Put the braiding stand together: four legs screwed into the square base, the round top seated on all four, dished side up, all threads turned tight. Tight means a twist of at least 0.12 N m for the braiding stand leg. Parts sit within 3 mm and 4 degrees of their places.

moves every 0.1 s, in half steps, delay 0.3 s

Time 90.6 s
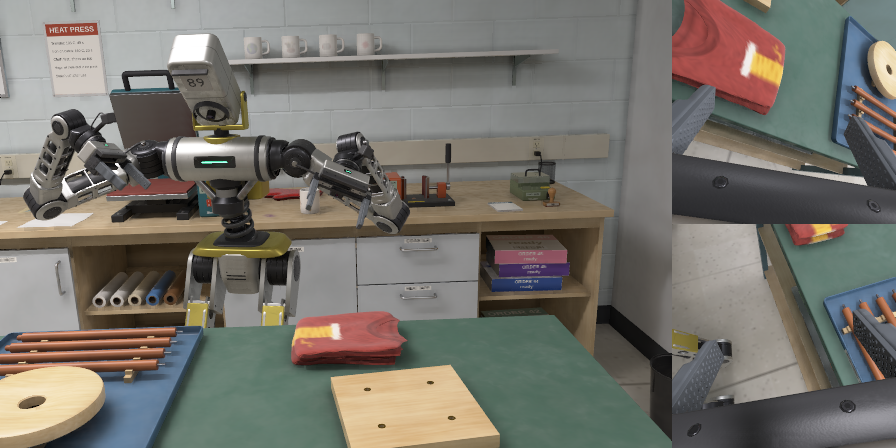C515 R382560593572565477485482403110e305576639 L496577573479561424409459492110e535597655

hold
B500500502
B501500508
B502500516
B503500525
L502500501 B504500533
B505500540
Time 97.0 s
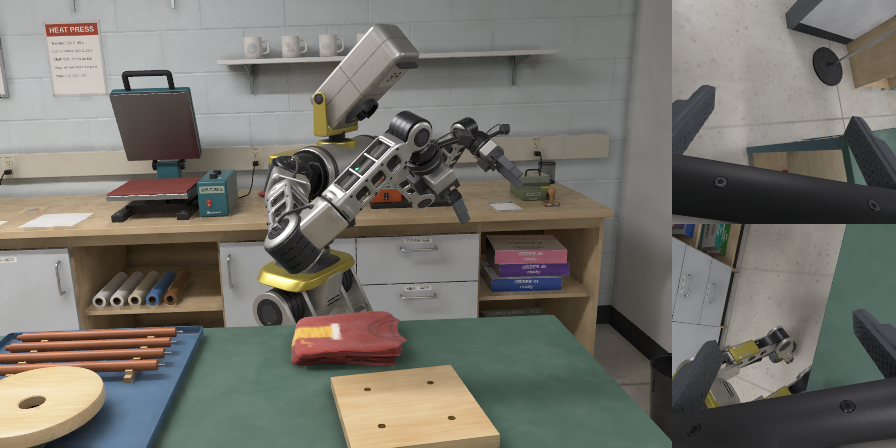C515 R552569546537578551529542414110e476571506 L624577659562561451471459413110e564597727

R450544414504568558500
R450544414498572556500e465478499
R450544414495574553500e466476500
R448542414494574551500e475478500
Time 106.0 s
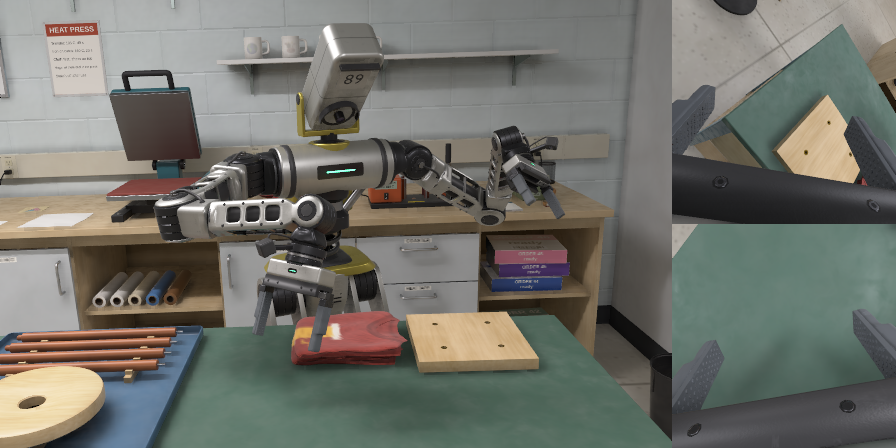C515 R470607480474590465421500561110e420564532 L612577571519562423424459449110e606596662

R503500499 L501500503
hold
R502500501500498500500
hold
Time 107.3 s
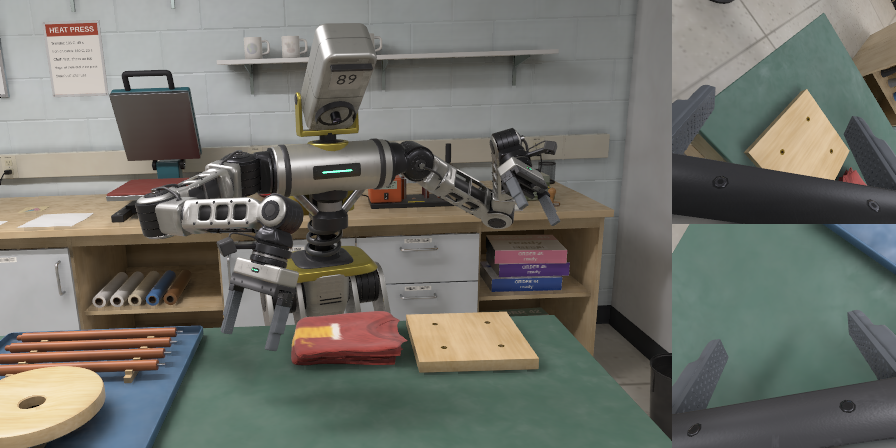C515 R458606481473590467425502567101e413564536 L606577563515561422426454450110e608596655

R426494507501514490490 L449498458494492506500e537424476
R432496509501514492500 L454500462493494508500e525442464
R437496511499514491500 L461500466496494507500e509496440
R441498514499514491500 L461498466496494507500e494534416
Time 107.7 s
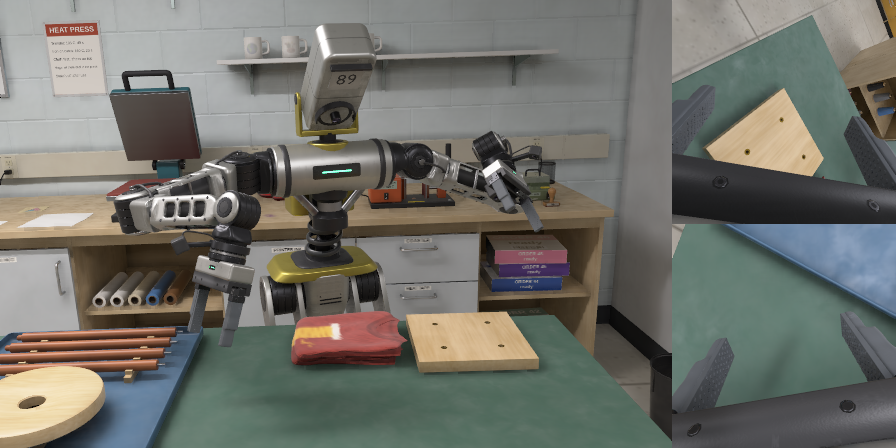C515 R441605482476592470434507575081e400563543 L594577553518559421434448446110e615585650

R441498514499514491490 L459498463496494505500
R425498524498518487500 L447498455494492506500
R404498536497524482489 L434496445492488510492
R392502547496528480500 L435486447498486512500
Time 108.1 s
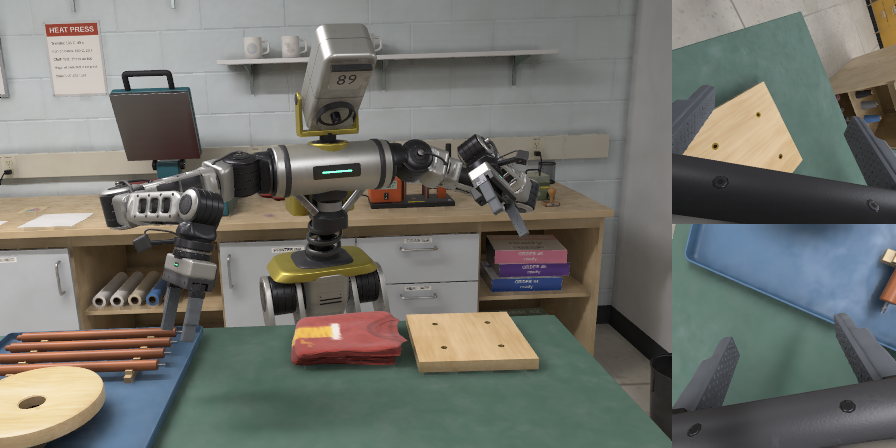C515 R427604485479594471443512581071e390562551 L586577546519557420439443445110e618581638

R395504556497530478489 L448472460508484513482
R407504560495530477500 L471460480517484514500e472454400
R419506560494528479500 L491450497525484514500e495414431
R431508557494526481492 L504442508529484514483e518378464
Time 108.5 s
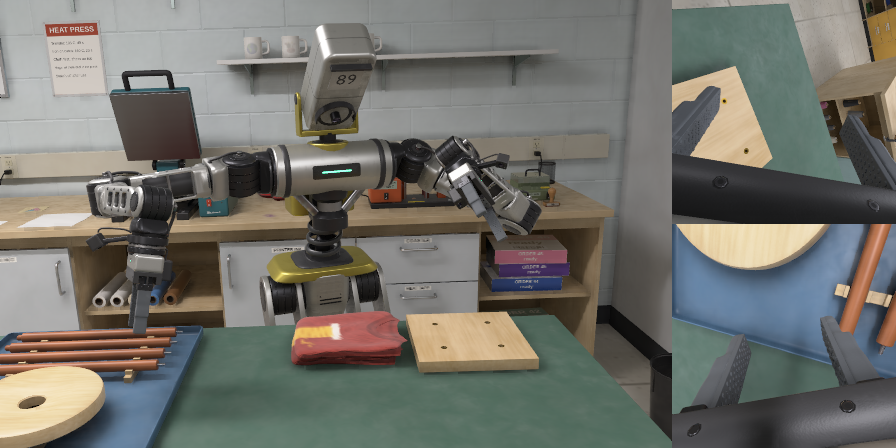C515 R404605495488595472464522591049e374558572 L572574534523558422451438439087e607588605

R443508553495524484500 L508438513531484514500e523356489
R451510547494520485500 L515434520534482513500
R460508539494516485497e493490561 L516430522535480514483e505356516
R471506530497512489500 L514426521538480512500e494354525
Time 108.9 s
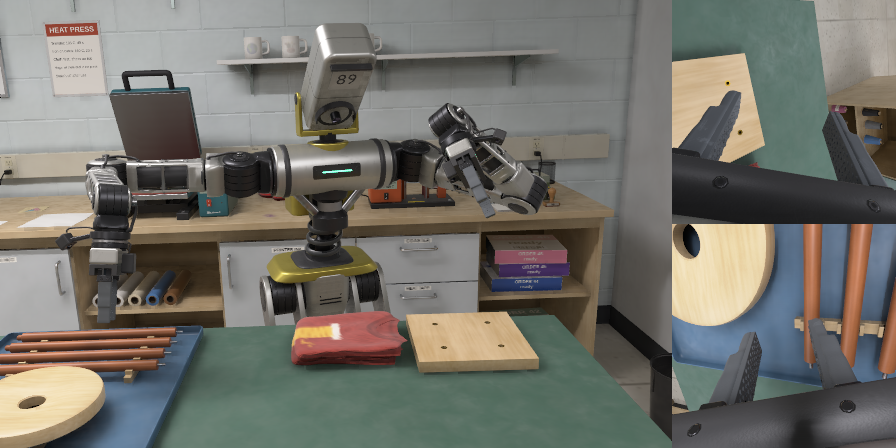C515 R390606506495595469483530594041e368553588 L571564534525573436463446424070e608572596

R482504522498510493500 L515422524538478512487e478360529
R490504511499506497500 L513426523536478512500e465372529
L512432521530476510496e458386531
L510448516520476509500e461414523
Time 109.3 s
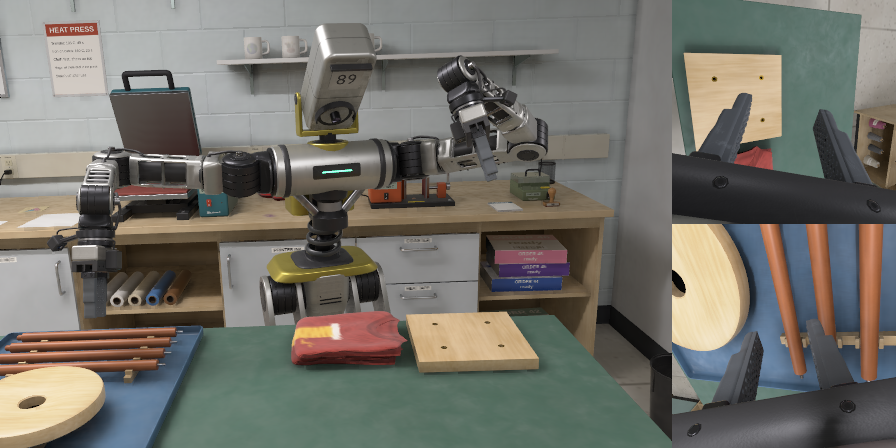C515 R382607514500594466498534594038e367551603 L575547540525591466483470406040e607533600

R500500500 L507466511513478506500e470444515
L505484504e483472507
L502494501502496501500
L500500500
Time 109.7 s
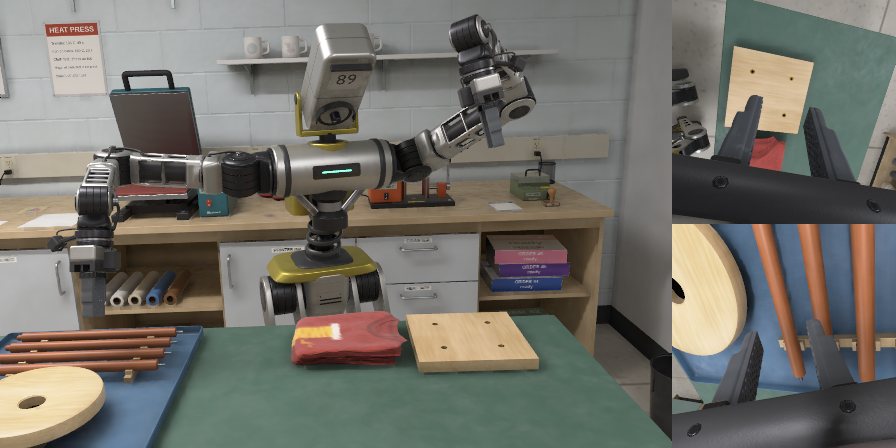C515 R382608515500594466499534594038e367550604 L577536543523596485500485401036e601517604

hold
R500502500500500500493
R499510496
R499524489
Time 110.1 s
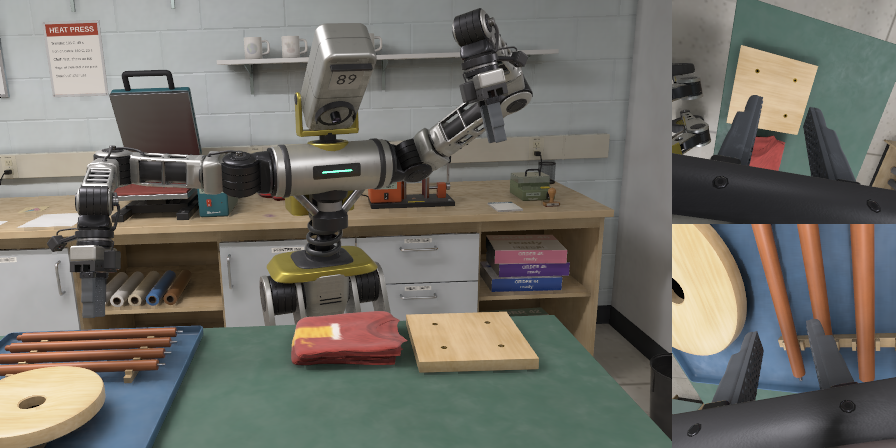C515 R382608515500594466499534594038e367550604 L577535543522597488503487401036e599513605

R500544481
R502560475
R501566471
R501566471
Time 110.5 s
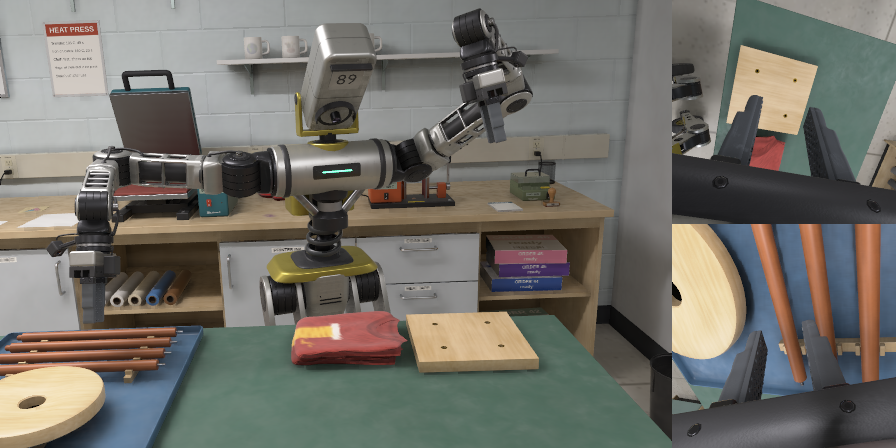C515 R382613513500594466499534594031e367551601 L577535543523597488503487401036e599513605

R501556477
R501544485
R499528489
R500518494
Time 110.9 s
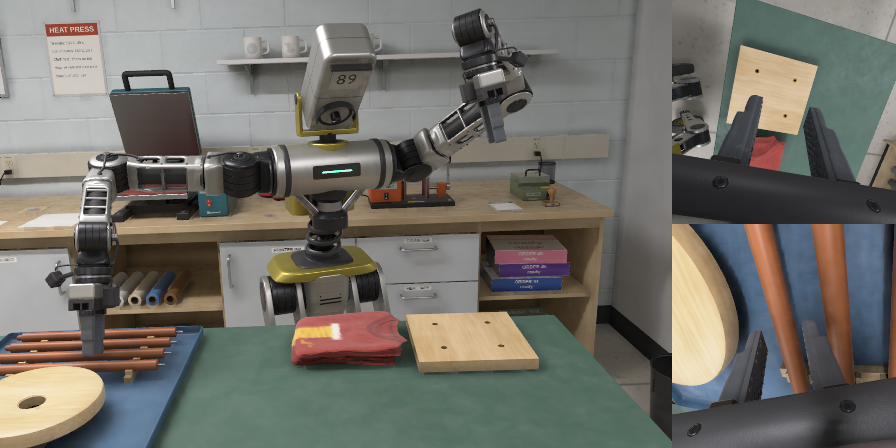C515 R382625507500594466499534594031e367552594 L577535543523597488503487401036e599513605

hold
R500502500
hold
R500500500500500500469
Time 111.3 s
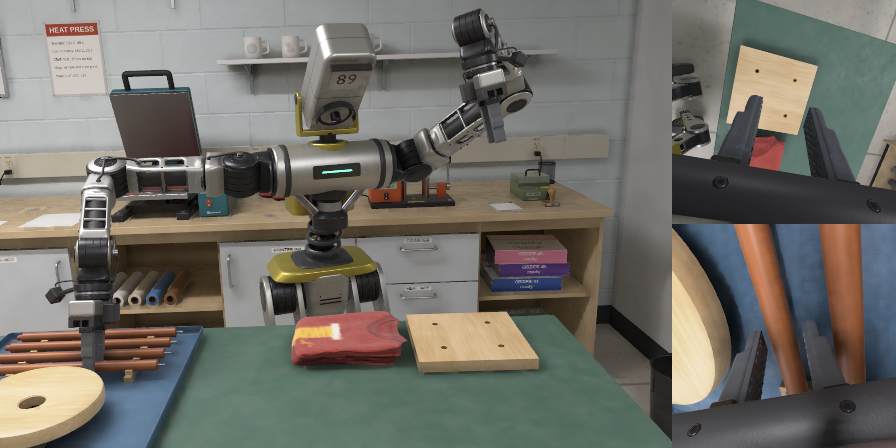C515 R382631505500594466499534594031e368554590 L577535543523597488503487401036e599513605

hold
hold
hold
hold
hold
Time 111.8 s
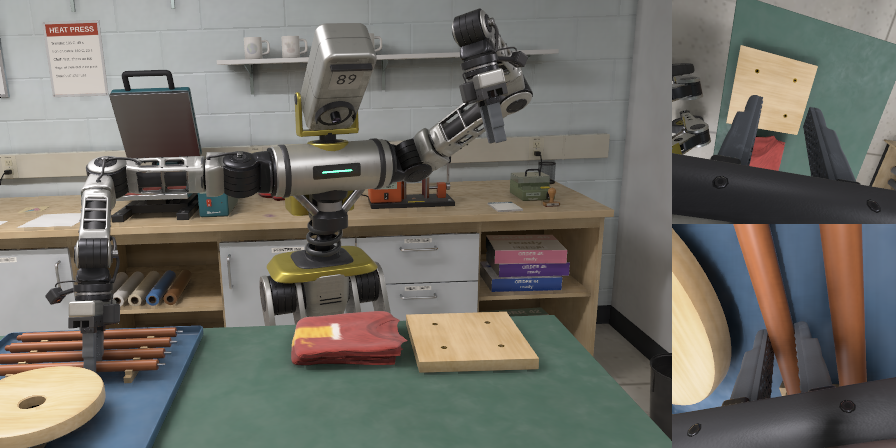C515 R382631505500594466499534594019e368554590 L577535543523597488503487401036e599513605

R500496500
R500488500
R500474500
R500460500
R500450500
R500448500
R500456500
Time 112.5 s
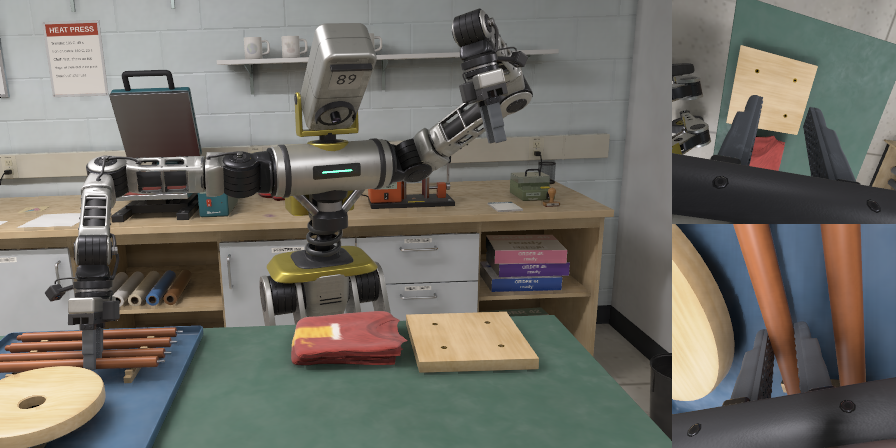C515 R382627505500594466499534594019e368553592 L577535543523597488503487401036e599513605

R500470500
R500484500
hold
R500498500
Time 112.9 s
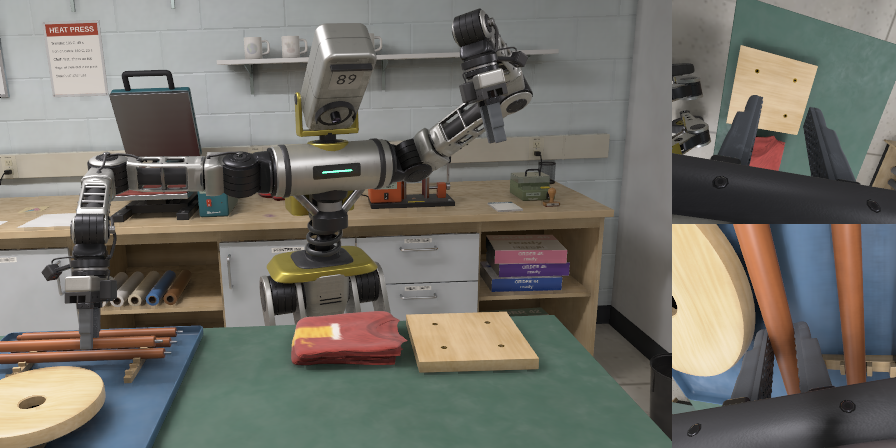C515 R382618505500594466499534594019e367552593 L577535543523597488503487401036e599513605

hold
hold
R506498496499492502500
R513494492499484504500
R525490487498474506500
